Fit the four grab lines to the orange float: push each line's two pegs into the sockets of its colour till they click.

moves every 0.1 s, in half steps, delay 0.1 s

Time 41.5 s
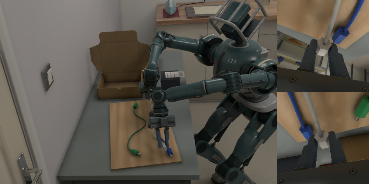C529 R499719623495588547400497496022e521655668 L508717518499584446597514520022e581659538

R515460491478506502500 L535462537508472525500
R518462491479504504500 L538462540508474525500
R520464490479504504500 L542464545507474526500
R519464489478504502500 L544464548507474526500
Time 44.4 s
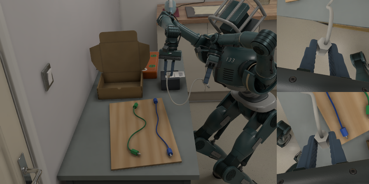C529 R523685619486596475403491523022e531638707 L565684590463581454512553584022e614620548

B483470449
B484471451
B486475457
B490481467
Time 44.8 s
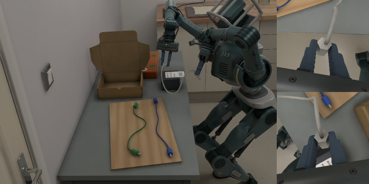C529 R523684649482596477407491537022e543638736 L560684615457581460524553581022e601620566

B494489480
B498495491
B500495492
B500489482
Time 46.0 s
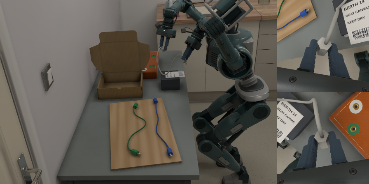C529 R525684708476596483422491562022e570638784 L551684664447581474546553571022e576620605

B500492487
hold
hold
hold
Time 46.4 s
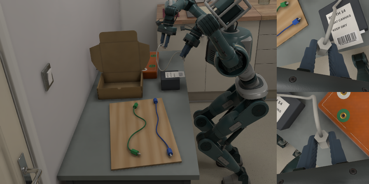C529 R527684717476596485425491566022e575638792 L550684672446581477550553568022e573620612

hold
hold
hold
hold
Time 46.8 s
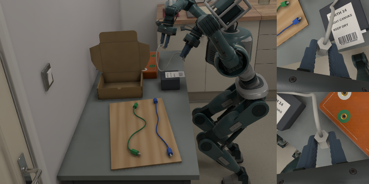C529 R527684717476596485425491566022e575638791 L550684672446581477550553569022e573620612

hold
hold
hold
hold
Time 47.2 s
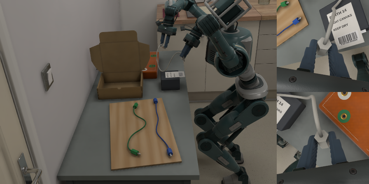C529 R527684717476596485425491566022e575638791 L550684672446581477550553569022e573620612

hold
hold
R486506520499502503500 L505504523507496503500
R468512540499504506500 L510510550514492508500
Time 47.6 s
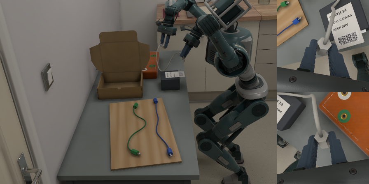C529 R527684717476596485425491566022e575638791 L550684672446581477550553569022e573620612

R449518555496504509500 L505514577520488514500
R435520554496506512500 L496516589524486516500
R424520544495506515500 L482516593526484515500e500486592
R417520532495506515500 L468516590526482515500
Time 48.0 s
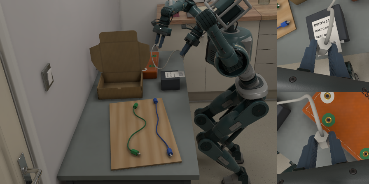C529 R516688727469594484428488568022e576643797 L551687686440578482539547579022e572617626

R411520519493504516500 L454516582526480515500
R405518506491504515500 L441518576526480515500
R401516495489504516500e467520476 L429516567524480516500
R401516488489504516500e464520468 L421514558523478514500
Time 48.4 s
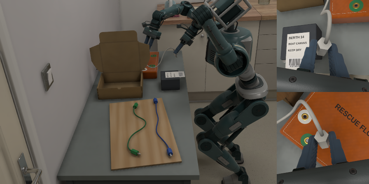C529 R497693732459589480432485572022e571649797 L541691705434574487521535591022e570617644

R401514481486504516500e459526464 L412514547520478514500
R401516476485504514500 L405516537520478514500
R402514473483502515500 L401516523518476515500
R404516470482502516500 L401518511518474515500
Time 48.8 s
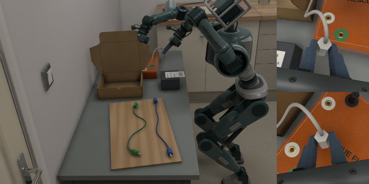C529 R476696728450582473436485575022e563655789 L523694715429569487502521598022e565623655

R410518471477502516500 L405520502516472514500
R418520473475502517500 L409522493513472513500
R432522476473502517500 L422524487511470514500e457554514
R448524480472500515500 L438526484511470514500e450562507
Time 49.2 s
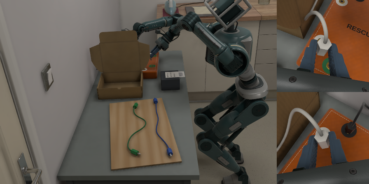C529 R456701723441571462438490578022e554665780 L503698717426564480481509598022e559631662

R467524488474500511500 L459526487507474512500e460556508
R484518493477500509500 L480522491504480510500e474544511
R494510499 L495512496e487524506
R500504500497500502500 L499504498499496503500
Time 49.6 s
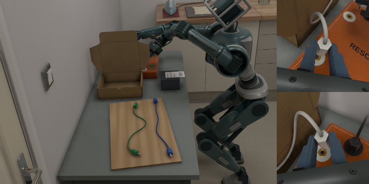C529 R448706720435558450439499579022e552676779 L493704714425559469462500592022e551643664

hold
hold
hold
hold
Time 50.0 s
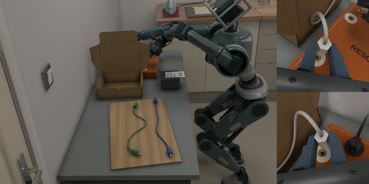C529 R448707720434556450439500579022e552677780 L493704714425558467460500592022e550644664

R499498498 L499500498
hold
R501500497
hold
hold
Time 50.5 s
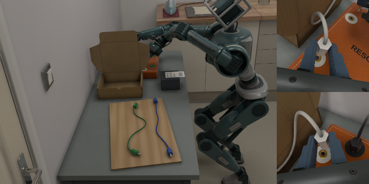C529 R448707720434556450439500579022e552676780 L493704714425558467460500592022e550644664

hold
R509508495 L501510497
R518518491 L502520496
R516522492 L503524498
R509520495 L502520499
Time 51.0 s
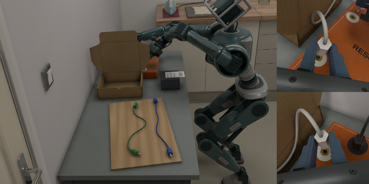C529 R450709719434556450439500579022e553676781 L493706713425558467460500592022e550644664

R503520498499500498500 L502518499
R500518500 L500518500e490516495
R500520500 L500520500e484524493
R500528500 L500522500502500499500e485522495
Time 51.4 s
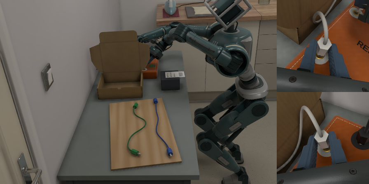C529 R452712718435556449439500579022e553678782 L493710713425558467460500592022e548647665

R503536501502500496500 L502526499501502497500e489518497
R504550500505500492500 L502530499500502496500
R507564500507498489500 L502532499
R509582499508498483500 L502534499500500493500
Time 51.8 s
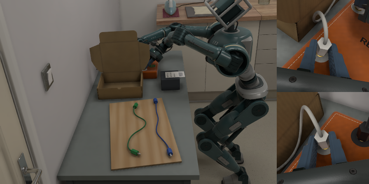C529 R451716718434556450439500580022e553680782 L493714713424557468461499592022e546651664

R509578499 L502536499501500490500
R509572499 L502536499500500488500
R506552499506498487500 L502542499501500486500
R504538500504498491500 L503548498
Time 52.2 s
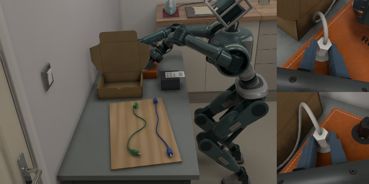C529 R452719718434556450440500580022e553681781 L493715713424557469461499592022e546652664

R502526499503498493500 L503550498
R502516499502498496500 L503542498
R502512499 L502522499501500490500
R502510499 L502506499500500496500
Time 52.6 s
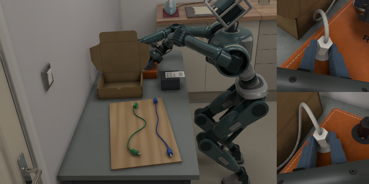C529 R452719718434556450440500580022e553681782 L493716713425558468461500592022e546652664

R502508499 L502502499
L502502499501500497500
hold
hold
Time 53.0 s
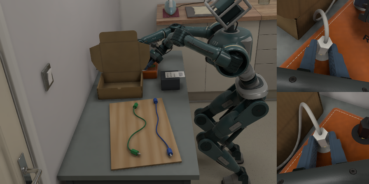C529 R452719718435557450439500579022e553681782 L493716713425558468461500592022e546652664

R500502500500500500500 L500500500
R500498500500500500520 L500500500500500500520
hold
R500500500
hold
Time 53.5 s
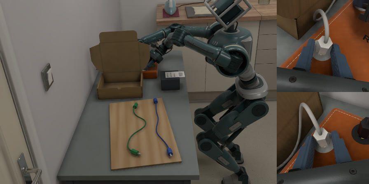C529 R452719718435557450439500579030e553681782 L493716713425558468461500592030e546652664

R503500501 L503498501
R514490508503500498500 L518488503498504497500
R528478516506500494500 L535474507493510493500
R537468515508498490500 L549460507487516489500
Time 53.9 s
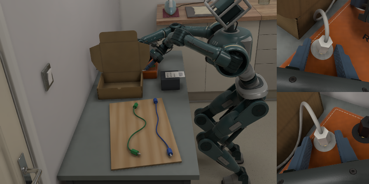C529 R452718718435557450439500579042e554680783 L494716713425558469461500592042e546651664

R541462510513496487500 L556452503482522485500
R544462503517496485500e511446507 L555448494480526482500
R545464501517496485500 L551448488480526482500
R545466501517496485500 L545452482480526482500
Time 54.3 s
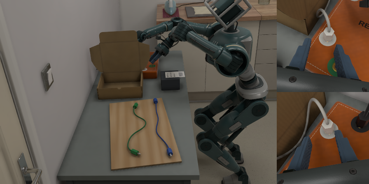C529 R460711721440566454438498578042e557670787 L505707714427562472475513596042e549642660

R547466500516496483500 L542454477480526482500
R551464499516496483500 L538454470480524482500
R556464499517496485500 L535456465480524482500
R560464503517496485500 L530458461478526483500
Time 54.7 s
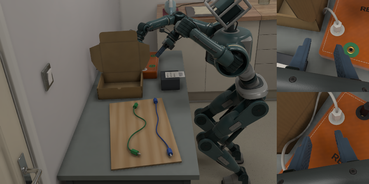C529 R470703721450577461435496576042e559661787 L515696710430568477497530595042e552634650

R567466506517496485500 L526462454478526483500
R573466509517496485500 L520464448480524482500
R579466515516496483500 L517468443480524482500
R587466519516496483500e534460517 L511472437480526482500
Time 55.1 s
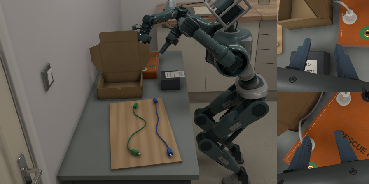C529 R486694723461587471432494573042e563652789 L522686699436574479523545586042e555630637

R595466524516496483500e539460521 L506476433480526482500e516496427
R599468528517496485500 L501482429481524484500
R601470534515496486500 L496488428482522485500
R600474537512496485500 L488492427482522485500
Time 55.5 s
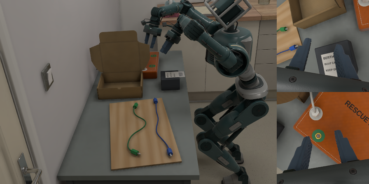C529 R506686728471594481430493571042e571644794 L524681685442579479545552573042e558629621

R598476538512496485500 L485496429482520485500
R585480535510498489500 L485500441485516488500
R565486526507498493500e537488522 L488502453490512492500
R535494516504500495500 L493502474493506497500
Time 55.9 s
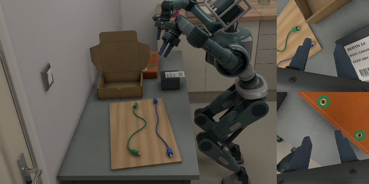C529 R527681736480597489427493568042e581642801 L521680670447582478560555558042e560633608

R512498504 L498500492
hold
hold
B500501501
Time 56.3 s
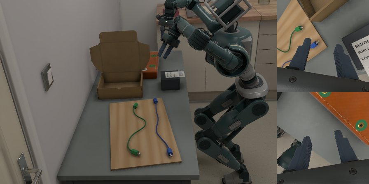C529 R532680738482598491427493568042e584640803 L520680667447582477563556555042e560635605

B500505510
B500511526
B500519543
B499525555
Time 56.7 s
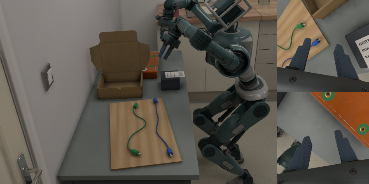C529 R530680732482598490425493566042e580640799 L521680661448582475560556557042e563634601

B499528562
B499528563
B500525558
B500520546
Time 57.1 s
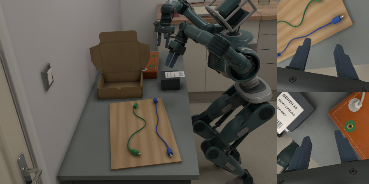C529 R524680702484598487414493551042e561640777 L528680630453582466549556567042e580634578

B500513530
B500506514
B502504511
B505509524
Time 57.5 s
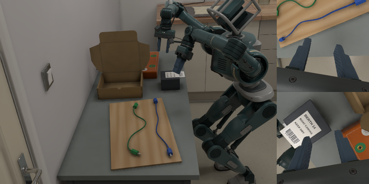C529 R523680684486598486410493542042e553640763 L534680614457582462542556572042e592634567

B509517542
B512523556
B513525563
B513525564
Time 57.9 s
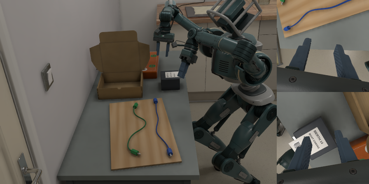C529 R520680666487598484405493532042e541640747 L539680596462582457534556576042e602634557

B512523558
B509518545
B506511529
hold
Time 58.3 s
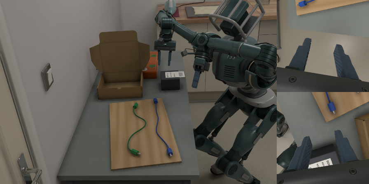C529 R521680635490598483401493515042e527640719 L551680571469582451520555581042e620634543

hold
hold
hold
hold
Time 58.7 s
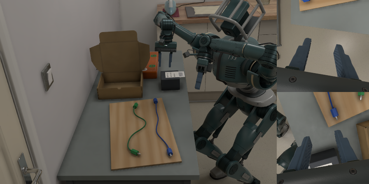C529 R521680633491598482401493513042e526640716 L553680569470582451519556581042e622634542

hold
R500502500 L498502497
R494510494504500500500 L484510482499506494500
R487520489511498498500 L466520464497512488500
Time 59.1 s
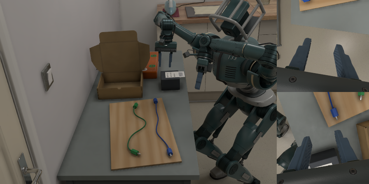C529 R521680633491598482401493513042e526640716 L553680568470582451519556581042e621635541

R481532484515496498500 L452530448496518482500
R477538481520496497500 L444534436494522478500
R479540480521496499500 L441538435494524475500
R480540482521496499500 L442538437494526475500
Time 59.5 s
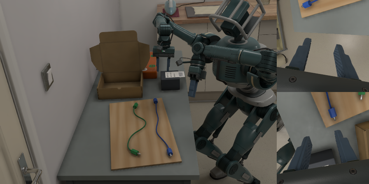C529 R517686630492599493401493510042e524641708 L543685558475584451536555576042e617640539

R479538485520498497500 L447538441494526475500
R480538486520498497500 L451536443493524476500
R483538487521496496500 L454536448493524476500
R485536488520496497500 L456536452494526475500e463518513
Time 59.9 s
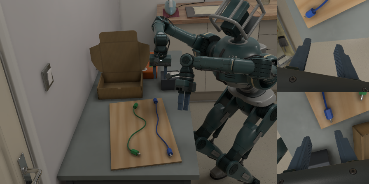C529 R513695626494600508400494507042e522643697 L531694544482586452559548565042e609646539

R487536489521496499500 L460536454494526475500
R486536492521496499500 L465534458493526476500
R486534492520496497500 L470534462493526476500
R489534493520496497500 L472532466494524475500
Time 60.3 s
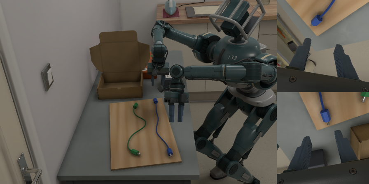C529 R510703624496597523400495503042e521646686 L523701534489586450578538550042e601651542

R490534495520496497500 L474532469494524475500
R491534496521496499500 L478532471493526476500
R493532500522496498500 L483532475493526476500
R494532499520496497500 L486532481494524475500
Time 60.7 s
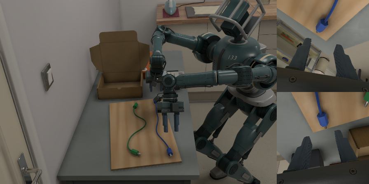C529 R507710623497592538400497499042e522651676 L517708527496585448592524532042e594656546

R496532500520496497500 L489532486494524475500
R497530502520496497500e509518461 L493530488494524475500
R498524501518498498500 L495524489495522480500
R499520503513498499500 L499518494495516484500
